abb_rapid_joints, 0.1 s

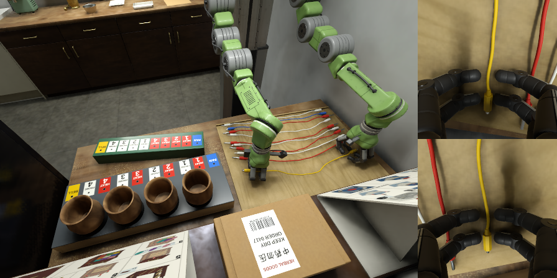R joints -1 45 28 15 34 -107 50, 678 -193 867, 0 0 -100, 96 -27 0, 16, tips 18 -16 130, 18 16 130, -18 16 130, -18 -16 130. L joints 1 47 27 13 33 -105 47, 681 205 867, 0 0 -100, -97 -25 0, 17, tips 18 17 131, 18 -16 130, -18 -16 130, -18 16 130. Torso joints 713. Base. Camera 1063 -422 1544, -66 10 -75, 19 98 -4
T_ROB_R: MoveAbsJ [-0.5,45.2,27.8,15.2,33.9,-107.0,50.0], vmax, fine, tool0;
T_ROB_R: g_MoveTo 16.4;
T_ROB_R: Set_thumb [18.4,-16.2,130.5];
T_ROB_R: Set_index [18.4,16.2,130.5];
T_ROB_R: Set_middle [-18.4,16.3,130.5];
T_ROB_R: Set_ring [-18.4,-15.9,130.4];
T_ROB_L: MoveAbsJ [0.7,47.4,26.7,12.8,33.2,-105.0,46.8], vmax, fine, tool0;
T_ROB_L: g_MoveTo 16.7;
T_ROB_L: Set_thumb [18.4,16.7,130.9];
T_ROB_L: Set_index [18.4,-15.9,130.5];
T_ROB_L: Set_middle [-18.4,-16.5,130.5];
T_ROB_L: Set_ring [-18.4,15.8,130.4];
Set_torso [713.3];
Set_base [0.0,0.0,0.0];

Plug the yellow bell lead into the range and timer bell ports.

T_ROB_R: MoveAbsJ [-0.5,46.2,25.8,15.3,33.3,-105.5,49.2], vmax, fine, tool0;
T_ROB_R: g_MoveTo 16.1;
T_ROB_R: Set_thumb [18.4,-16.4,130.1];
T_ROB_R: Set_index [18.4,15.8,130.5];
T_ROB_R: Set_middle [-18.4,16.7,130.5];
T_ROB_R: Set_ring [-18.4,-15.7,130.5];
T_ROB_L: MoveAbsJ [0.7,48.4,24.7,12.9,32.5,-103.7,46.1], vmax, fine, tool0;
T_ROB_L: g_MoveTo 17.2;
T_ROB_L: Set_index [18.4,-17.0,130.6];
T_ROB_L: Set_middle [-18.4,-16.7,130.6];
T_ROB_L: Set_ring [-18.4,16.1,130.9];
Set_base [0.0,-0.1,0.0];
